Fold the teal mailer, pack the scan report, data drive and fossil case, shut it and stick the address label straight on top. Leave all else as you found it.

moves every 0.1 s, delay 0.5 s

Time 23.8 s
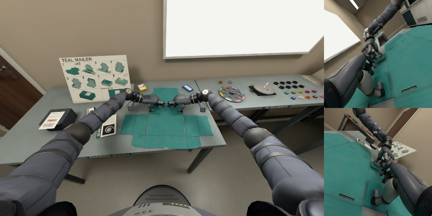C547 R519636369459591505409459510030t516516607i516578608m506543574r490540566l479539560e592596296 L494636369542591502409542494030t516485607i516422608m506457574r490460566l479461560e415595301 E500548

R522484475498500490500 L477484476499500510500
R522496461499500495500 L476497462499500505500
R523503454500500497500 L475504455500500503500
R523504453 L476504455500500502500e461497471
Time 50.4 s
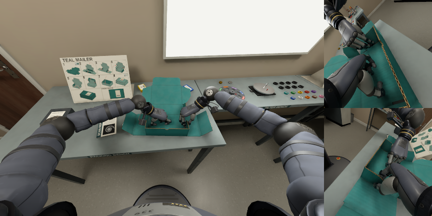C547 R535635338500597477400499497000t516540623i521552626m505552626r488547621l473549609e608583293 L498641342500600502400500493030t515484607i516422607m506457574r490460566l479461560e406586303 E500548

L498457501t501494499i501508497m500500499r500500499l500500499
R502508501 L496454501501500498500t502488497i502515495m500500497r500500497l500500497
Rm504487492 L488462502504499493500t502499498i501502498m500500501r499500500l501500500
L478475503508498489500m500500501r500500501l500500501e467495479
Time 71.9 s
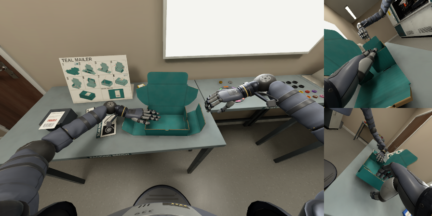C547 R566605340470595500405470497052t515513624i521580625m504580625r488581622l472583610e628571270 L475639341549587492413549503028t553396574i527356597m504350606r482356598l460378586e391597283 E500548

R499517500500501509500 Lm500497496l499498495
R498524500500501510500 Lt498500501m500496495l499498495
R495524500499500509500 Lt497500501l499498494
R488519501500500508500 Ll499498494
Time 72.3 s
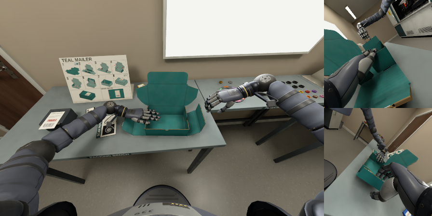C547 R566605339469595500405469497052t515513624i521580625m504580625r488581622l472583610e628572270 L475639341549587492413549503027t552395574i527356597m504350606r482356598l459375583e391597283 E500548

R481511502500500506500e496507504 Ll499499495
R475504501500500503500 Lt498500502
R472499501500500501500 Ll500499496
R471497501 Ll501502501
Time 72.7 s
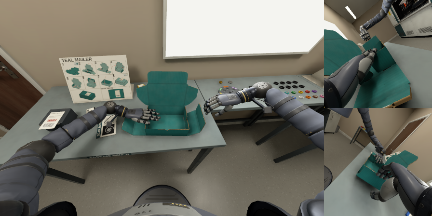C547 R565613339457590499410457498052t515513624i521580625m504580625r488581622l472583610e627577269 L475639341549587492413549502027t551395574i527356597m504350607r482356598l459373580e391597283 E500548

R471497500 Lt501502501l501502503
R472500500i500501500 Lt502502501l501502504
R472504501 Ll501502504
R472507501 Ll501502504
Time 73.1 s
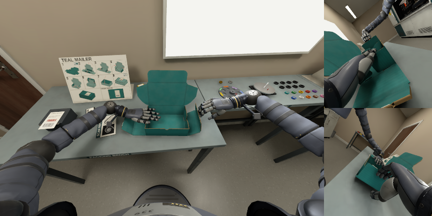C547 R556616339450587499413450498052t515513624i521580625m504580625r488581622l472583610e625580270 L475640341549587491413549502026t549394574i527356597m504350606r482356598l458372575e391597283 E500548

R474510500500500499500e492505509 Ll501502504
R477513500500500498500e492503510 Ll501502504
R482512500500500494500t500505500i500495500m500496501r500495500l500497500 Ll501502504
R489510499500500490500 Ll501502504
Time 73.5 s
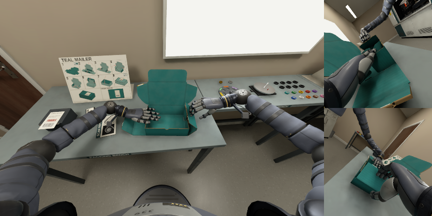C547 R543616339450587499413450498052t515513624i521580625m504580625r488581622l472583610e622582274 L475639341549587490413549502027t550395574i527356597m504350606r482356598l459373576e391597283 E500548

R496509499501500487500t500505500i500495500m500495500r500495500l500497500
R498509500501500487500t500499500i500495500m500501500r500495500l500497500 Ll500502503
R499510500500500489500i500495500r500495500l500497500 Ll500502503
R500510500500500492500t501505499i500498499m500498499r500495500l500492500 Ll500503504
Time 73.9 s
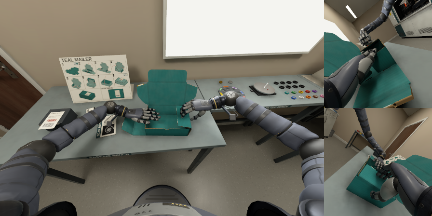C547 R533621339453588499412453498052t515513624i521580625m504580625r488581622l472583610e619584279 L475639341549587491413549502027t551395574i527356597m504350606r482356598l460374580e391597283 E500548

R501510501500500493500t501508499i500498499 Ll500503504
R501509501500500494500t501508499m500496500 Ll500504505
R502509501500500496500i500498500r500499500 Ll500504505
R503510501500500497500i500497500r500498500l500499500
